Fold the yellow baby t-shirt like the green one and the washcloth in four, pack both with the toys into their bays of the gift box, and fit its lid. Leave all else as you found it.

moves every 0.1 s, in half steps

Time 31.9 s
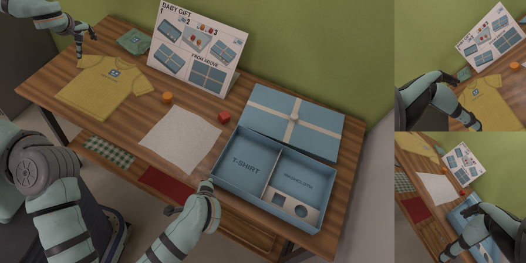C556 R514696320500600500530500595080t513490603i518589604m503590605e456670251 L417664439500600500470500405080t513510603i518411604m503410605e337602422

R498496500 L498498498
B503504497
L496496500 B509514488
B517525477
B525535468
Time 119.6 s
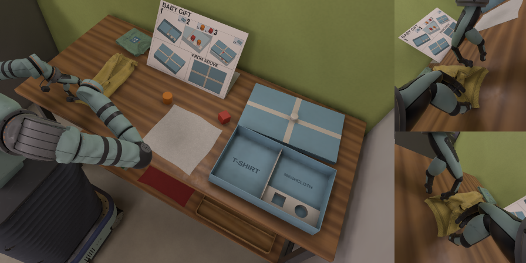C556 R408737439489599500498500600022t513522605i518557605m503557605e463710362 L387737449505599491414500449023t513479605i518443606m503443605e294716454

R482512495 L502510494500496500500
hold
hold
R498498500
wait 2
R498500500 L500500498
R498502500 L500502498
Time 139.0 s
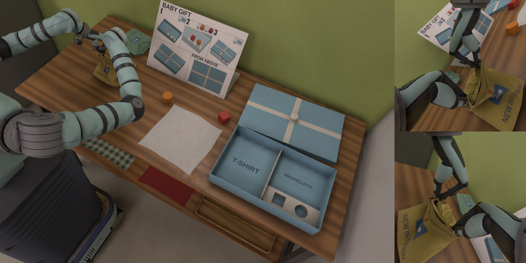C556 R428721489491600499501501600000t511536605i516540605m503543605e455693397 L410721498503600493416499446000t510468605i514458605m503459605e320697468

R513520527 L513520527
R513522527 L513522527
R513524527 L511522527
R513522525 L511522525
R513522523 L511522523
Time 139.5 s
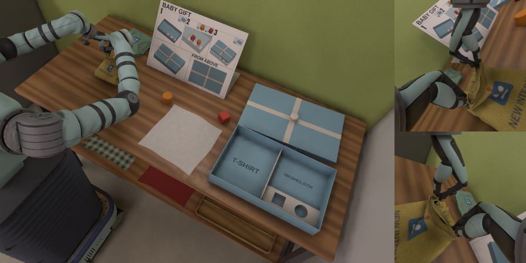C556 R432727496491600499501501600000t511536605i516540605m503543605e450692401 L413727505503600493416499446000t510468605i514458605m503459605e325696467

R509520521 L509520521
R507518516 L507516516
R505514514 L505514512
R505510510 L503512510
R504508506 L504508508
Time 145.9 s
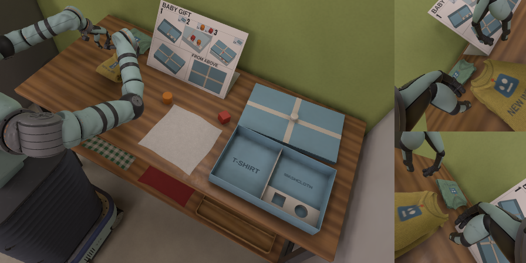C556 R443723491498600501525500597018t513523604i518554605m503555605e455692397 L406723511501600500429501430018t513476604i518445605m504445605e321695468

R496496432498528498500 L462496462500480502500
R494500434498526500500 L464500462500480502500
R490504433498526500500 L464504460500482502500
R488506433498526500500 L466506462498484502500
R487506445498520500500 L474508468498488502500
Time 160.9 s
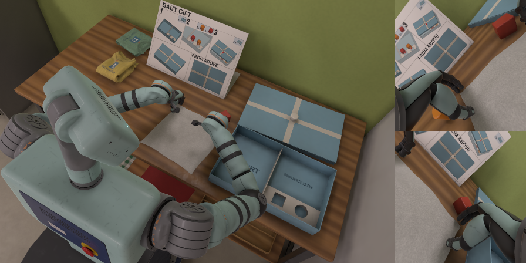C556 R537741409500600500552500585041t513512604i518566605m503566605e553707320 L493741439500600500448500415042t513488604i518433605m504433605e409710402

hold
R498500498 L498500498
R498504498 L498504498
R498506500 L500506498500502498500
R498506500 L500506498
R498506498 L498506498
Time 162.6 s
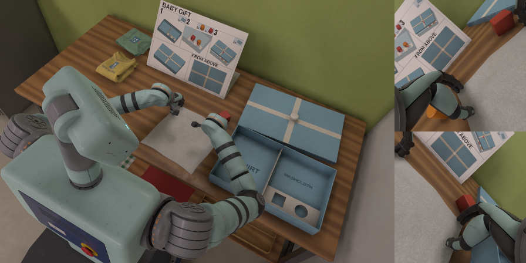C556 R537744409500600500553500585041t513512604i518566605m503566605e552708320 L493744439501600500447500415042t513488604i518433605m504433605e408711402

R498500498 L500502500
R498502498 Li500500501m499500501
Rm501501500
Rt500499500
hold
Ri499500500
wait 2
Rt500505500i500495500m499496500 Lt500495500i500506500m500505500
hold
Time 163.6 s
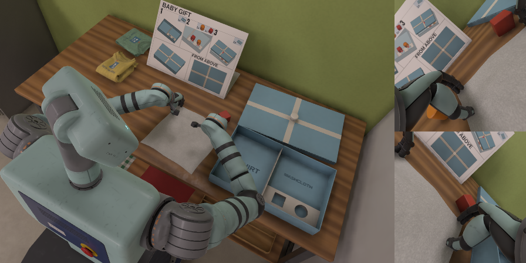C556 R536744409500600500553500585041t513513604i517566605m504567605e552708320 L493744439501600500447501415040t513488604i518434606m503434605e408710402

Rm500495500 L498502498m500505500
Rt500504500i500495500m500496500 Lt500496500i500507499m500505500
Rt500504500m500496500 Lt500496500i500507499m500505500
Rt500504500i500495500m500496500 Lm500505500
Rt500504500i500495500m500496500 L498500500t500496500i500505500m500505500
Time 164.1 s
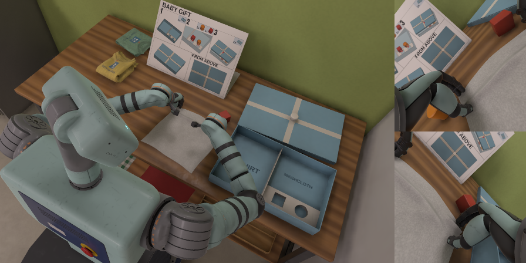C556 R536744409500600500553500585030t513517605i517559605m503560605e552708320 L493744439501600500447500415027t513482604i518443605m503442605e408711402

Rt500505500i500495500m500496500 Lt500496500i500504500m500505500
Rt500505500i500495500m500496500 L500502500t500496500i500504500m500505500
Rt500505500i500495500m500496500 Lt500495500i500505500m500505500
R500500500t500505500i500495500m500496500 Lt500495500m500505500
R500502500t500506500i500495500m500496500 Lt500495500i500504500m500505500
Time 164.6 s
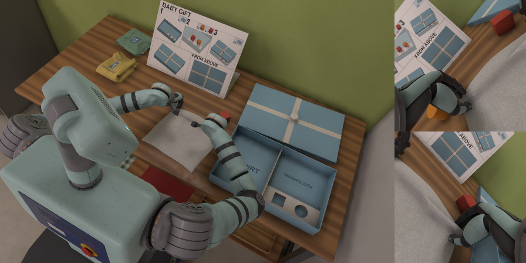C556 R536744409500600500553500585019t512521605i517552605m503554605e552708320 L493744439501600500447500415016t513478605i518449605m503450605e408710402

Rt500506500i500495500m500496500 Lt500495500i500505500m500505500
Rt500506500i500495500m500496500 Lt500494500i500505500m500505500
Rt500506500i500494500m500496501 Lt500494500i500505500m500505500
Rt501507500i500494500m500496501 Lt500494500i500506500m500505500
Rt501507499i500494499m500495500 Lt500493500i500506499m500505500
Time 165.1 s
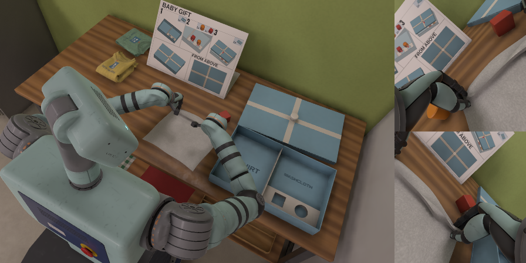C556 R536744409500600500553500585006t512528605i517545606m503548606e552708320 L493744439501600500447500415005t513473605i518455606m503456606e409710402

Rt500507499i500493498m500494499 Li500507498m500506499
R500502498t500503499m500494499 Lt500494498i500504499m500503499
Rm500494499 Lt501486495i499509496m501505497
Rm500494499 Lt502479492i498513494m501507496
Rt500506498i500498499m500498499 L498502498t502477491i498514494m501508496
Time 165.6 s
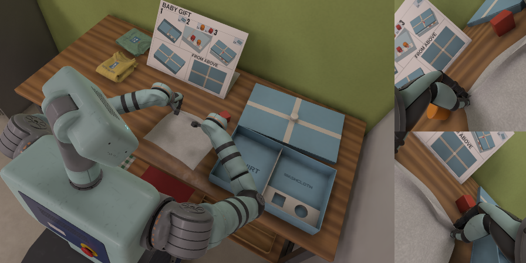C556 R537744409500600500553500585001t513529605i518542605m503542606e552708320 L493744439501600500447500415000t513470605i518459605m503459605e409710402

Rt501514496i499493497m501497498
Rt502520493i499489495m501495497
Rt502522491i498487494m501494496 Lt502477491i498513494
R500502500t502520492
Ri496488495
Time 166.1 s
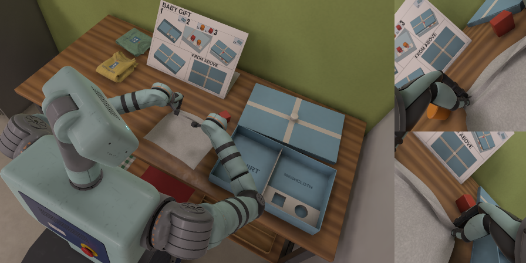C556 R537744409500600500553500585000t513532604i521541605m504542605e552708320 L493744439501600500447500415000t512470605i517459605m503460605e409710402

Ri495489495 L498504500
hold
Ri501486494
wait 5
R500498498 L496500498
R498492496 L494496496
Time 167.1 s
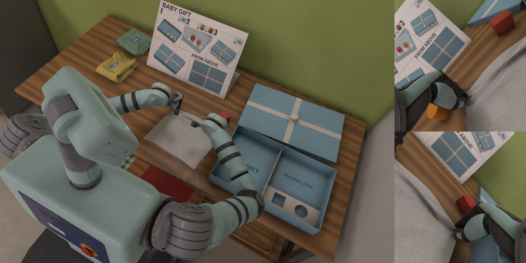C556 R536744409500600500553500585000t512532604i515543606m504541604e552708320 L493744439501600500447500415000t512470605i517459605m503460605e408710402

R496486492 L494490496
R495480490 L492482494
R495476488 L491476489500502502500
R493472488498502500500 L489472487
R491472485 L489472485
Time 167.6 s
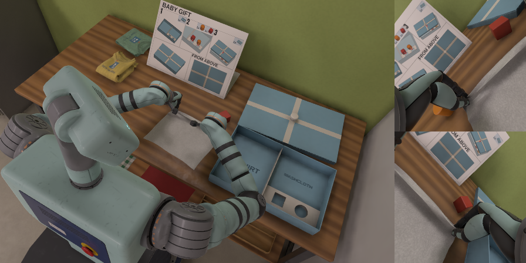C556 R535739407500600500553500584000t512532604i515543606m504541604e552708320 L492739437500600500446500416000t512470605i517459605m503460605e407711402

R489470483 L487472485
R489472481 L487472483
R487472479m500495498 L487472481
R487472477 L485472479
R485472477 L483472477
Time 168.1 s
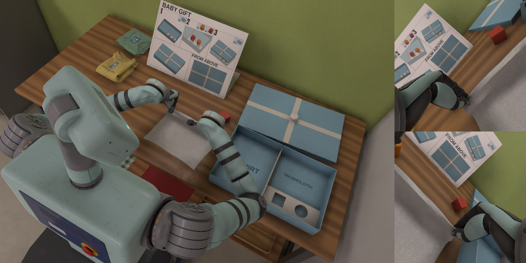C556 R532733403500600500554500584000t512532604i515543606m504541604e553708318 L489733433500600500446500416000t512470605i517459605m503460605e405711401

R483474477 L481474477
R481476475t503519492 L481476477
R481480475 L481480475
R481486475 L481486475
R481494475 L481494475
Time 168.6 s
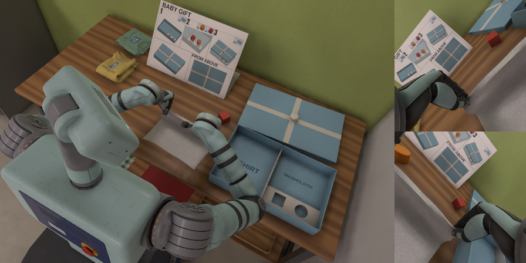C556 R527727396500600500554500584000t512532604i515543606m503541604e552710317 L483727426500600500446500416000t512470605i517459605m503460605e403713400

R483500475e501504490 L481502477
R481508475e501506488 L481510477
R481516475 L481516475
R481520477 L481520477
R483522477 L481520477
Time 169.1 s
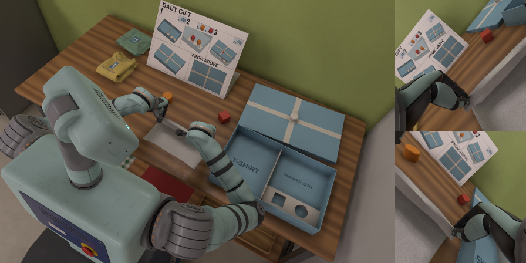C556 R522730389500600500554500584000t512532604i515543606m503541604e551713313 L479730419500600500446500416000t512470605i517459605m503460605e398717396

R483522477 L481522479
R485520479 L483522481
R485520481 L485520481e480504495
R489520483 L487518483
R491516487 L491516487
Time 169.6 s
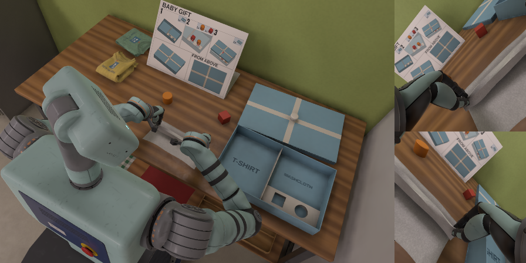C556 R518737384500600500554500584000t512532604i515543606m503541604e549716309 L475737414500600500446500416000t512470605i517459605m503460605e392719393

R493512490 L493514490
R494510492 L492510494
R496506494 L494506496
R498502496 L496502496
hold
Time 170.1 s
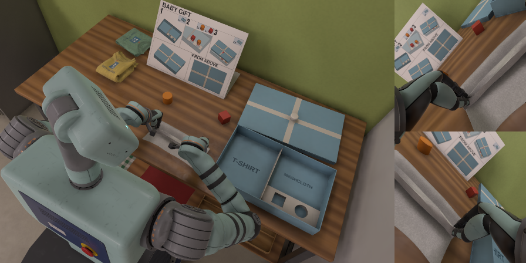C556 R517739383500600499554500584000t512532604i515543606m503541604e549717307 L473740412500600499446500416000t512470605i517459605m503460605e390720392

hold
hold
R500498502 L500498502
R502500504 L500498504502500500500
R502500506502500500500 L500500506
R502500506 L500500506
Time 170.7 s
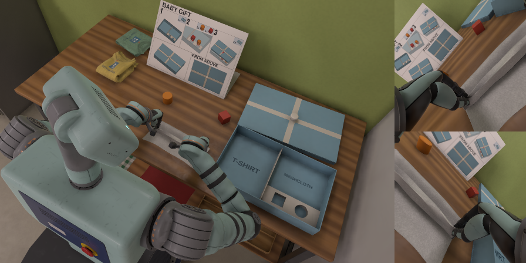C556 R517740384500600500554500584000t512532604i515543606m503541604e549717307 L473740413500600500446500416000t512470605i517459605m503460605e390720392

R502500506 L500500506500502500500
R502500506 L500500506
hold
hold
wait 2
R498496496t503516494i502488495m501497499 L498496498t503480492i499511495m501505497
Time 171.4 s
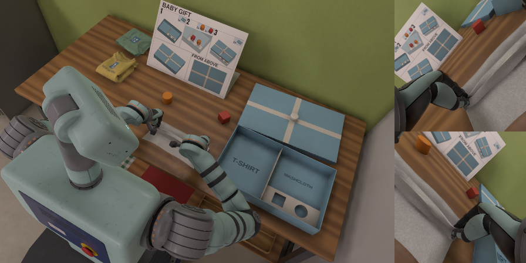C556 R518741385500600500554500584000t512532604i515543606m503541604e549717308 L474741415500600500446500416000t512470605i517459605m503460605e390720393

R496496494t502505497i502498498m500505500 L496496496t502492496i500500499m501495499
R494498492t500492500i501510500m500514501 L494496492t500505499i500487501m500486500
R493498490500502500500t499487500i500515500m500513500 L493496488500498498500t499510499i498483500m500483500
R493494488t499486501i499516499m500514500 L493496486t499513500i498482499m501485500
R493492486t500492501i500509500m500507500 L493494486t500509500i499490499m501492500
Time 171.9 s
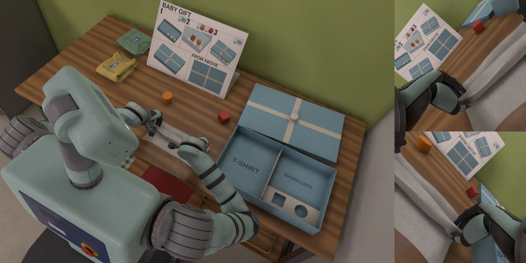C556 R517740383500600500555500584020t513523604i518556605m504555605e548718307 L472740412501600500446500416019t513477604i518445605m503445605e389721391

R491490485 L493490488t500503500i500497500
R493486488 L493486488
R495486490i500499500e502496502 L495484490
R494486492 L497486490
R494484494 L497486490
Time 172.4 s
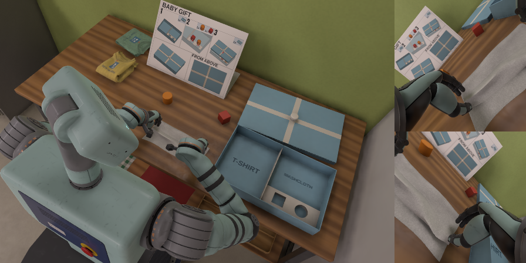C556 R515738380500600500555500584026t513519605i518559605m503558605e548718306 L471738410501600500446501416026t513480604i518441605m504441605e388721390

R494484494 L494484492
R496484492 L494484492
R496484492 L496484492
R496482494 L496482492
R498482496 L496482494
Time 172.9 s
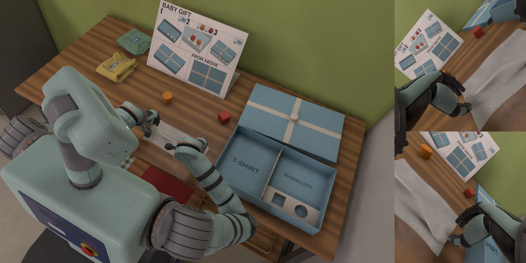C556 R514734379500600500555500584026t513519605i518559605m503558605e546719307 L470734408501600500446500416025t513480604i518442605m504441605e390722389

R498482496 L496480496
R496480496 L496480496
R498482498 L498482496
R498484498 L500484496
R498486498 L500488498
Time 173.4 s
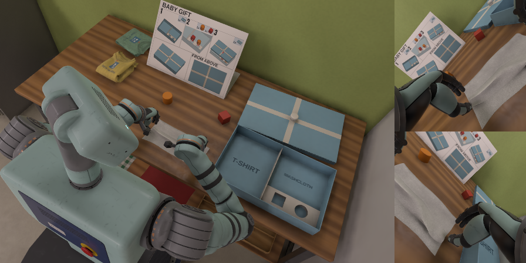C556 R514730378500600500555500584026t513519605i518559605m503558605e544720308 L469730407501600500446500416025t513480604i518442605m504441605e392722389

R498490498 L498490498
hold
hold
hold
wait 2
R500498502t500506500i500495500m500495500 L504498502t500496500i500504500m500504500
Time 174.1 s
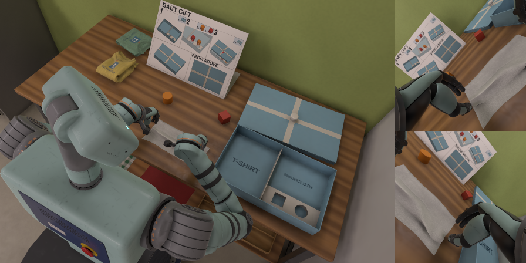C556 R514729378500600500555500584026t513520605i518558605m503558605e544721309 L470729407501600500446500416025t513480604i518442605m504442605e392722389

R500498506 L508500506
R501502512t500503500i500497500m500498500 L511500513500500502500i500504500m500504500
R501504516500498502500t500506498i500496499m500498499 L513502517t500501500i499500500m499500500
R501506516t500501500i500499500m500499500 L515506519t500496499i499503499m500501500
R501508516t500505499i500497500m500498500 L515508519500500500500t500500501i500501500m500501500
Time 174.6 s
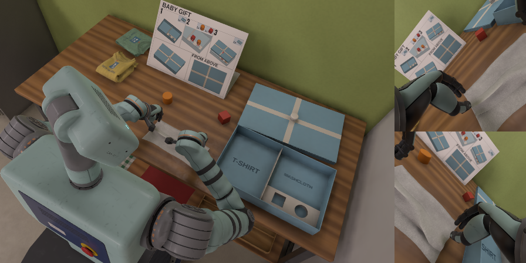C556 R514731383499600500554501584014t513526604i518553605m504554605e545719311 L473730412499600500446499416017t513476604i517446605m503445605e395721391

R501508516500500500500t501509497i500495498m500497499 L513510517t500498500i500502500m500501500
R501510514t500499500i500501500m500499500 L513512515500502500500t501492498i500506499m500503499
R499512512i500502501 L511512511t500498500i501500500m499500500
R500512508500500502500m500501501 L508512508500500500500t501493498i500503499m500502499
R502514506 L504514506t499503501i500497501m500500501
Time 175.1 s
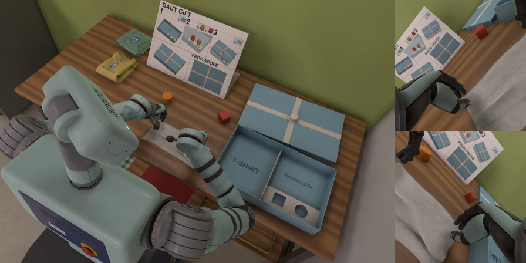C556 R515735386499600499554502584014t513526604i518553606m503553605e545718312 L477735416499600499446499416009t513470603i518449604m503447604e396719393

R502516504500500500500 L502516504e494496506
R502518502 L502518502e494496506
R500520502 L502520502
R500520502e508494496 L500520500
R500518500 L498520500
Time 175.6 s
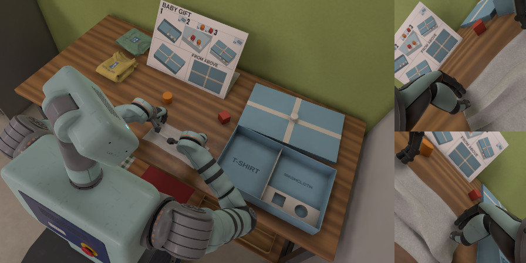C556 R515741388499600499554502584014t513526604i518553606m503553605e546718311 L477741417499600499446499416014t513474604i518447605m503447605e394719393

R500514498 L498514500
R498510498 L500508498
L500504498
hold
hold
hold
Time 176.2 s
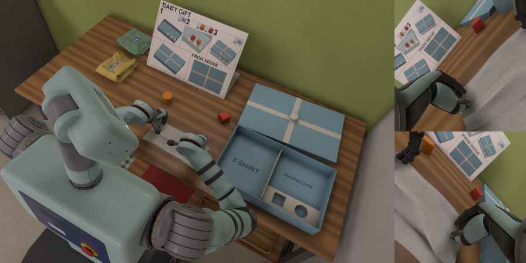C556 R515743387499600499554502584014t513526604i518553606m503553605e547718310 L477743417499600499446499416014t513474604i518447605m503447605e393720393

R498498496t500494500i500505499m500505500 L498496498498500500500t500506500i500494500m500494500
R496500494t500489500i500511499m500511500 L496498496t500512500i500489500m500489500
R496500494t500484500i500516500m500515500 L494498494t500516500i500484500m500485500
R496498494t500482500i500518500m500517500 L494496492t500518500i500483500m500483500
R494496494t500481500i500518500m500519500 L496496492t500519500i500482500m500481500
